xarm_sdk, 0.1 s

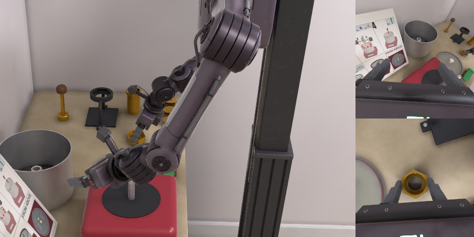R 319 -169 32, 41 -7 -91, -17 -99 0, 58. L 370 374 281, 60 -58 -55, -65 -76 9, 110. Base. Camera 147 1492 1141, 2 -85 -53, -100 -5 5
right.set_servo_cartesian([318.7, -169.1, 32.1, 179.8, -24.7, -9.6])
right.set_gripper_position(446)
left.set_servo_cartesian([369.8, 373.9, 281.4, 170.3, -56.3, -32.4])
left.set_gripper_position(850)
base.move(0.0, 0.0, 0.0)

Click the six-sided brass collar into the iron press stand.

right.set_servo_cartesian([326.0, -173.1, 61.8, 179.8, -24.7, -8.6])
right.set_gripper_position(348)
left.set_servo_cartesian([369.6, 373.9, 281.5, 170.5, -56.3, -32.5])
